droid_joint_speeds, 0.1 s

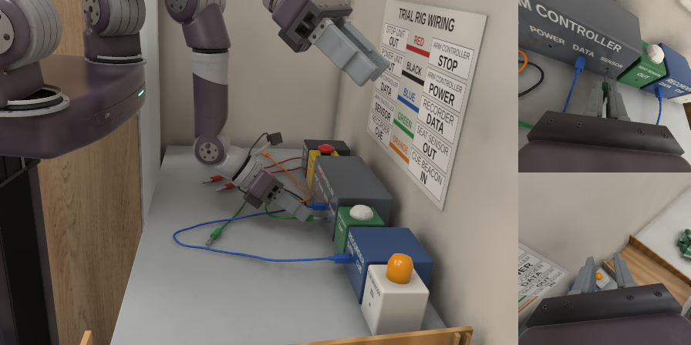R joints -4 -7 36 104 79 -25 120, 536 -253 388, 73 -37 -57, -45 -89 0, 34. L joints -33 38 71 68 34 -54 -163, 486 32 47, 83 0 -55, 18 -95 27, 13. Torso joints 796. Base. Camera 451 -835 483, -6 92 -38, 99 9 6

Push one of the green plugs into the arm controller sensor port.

[0.00, 0.00, 0.00, 0.00, 0.00, 0.00, 0.00, 0.64, 0.07, 0.06, -0.07, -0.07, -0.03, 0.05, -0.04, 1.00, 0.000, 0.000, 0.000, 0.00]
